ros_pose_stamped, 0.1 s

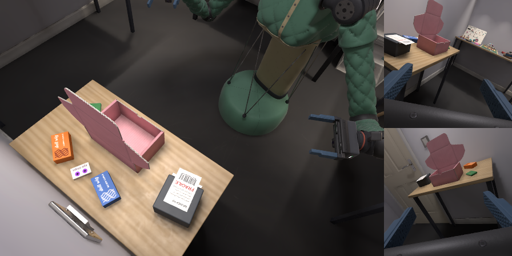R 640 -290 152, 74 67 -7, 65 -74 -18, 110. L 596 533 167, 69 -72 -7, -72 -69 11, 110. Base. Camera 1158 573 788, -35 -37 -86, -81 58 8
right_pose: {position: {x: 0.6403, y: -0.2899, z: 0.1518}, orientation: {x: -0.705, y: -0.200, z: -0.610, w: 0.302}}
right_gripper: {position: 0.1100}
left_pose: {position: {x: 0.5965, y: 0.5328, z: 0.1672}, orientation: {x: 0.687, y: -0.252, z: 0.611, w: 0.303}}
left_gripper: {position: 0.1100}
base: {forward: 0.0000, left: 0.0000, turn_left: 0.000}

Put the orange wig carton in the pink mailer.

right_pose: {position: {x: 0.6401, y: -0.2899, z: 0.1518}, orientation: {x: -0.704, y: -0.200, z: -0.611, w: 0.303}}
left_pose: {position: {x: 0.5963, y: 0.5328, z: 0.1671}, orientation: {x: 0.687, y: -0.252, z: 0.611, w: 0.302}}
base: {forward: 0.0379, left: -0.0234, turn_left: 0.049}
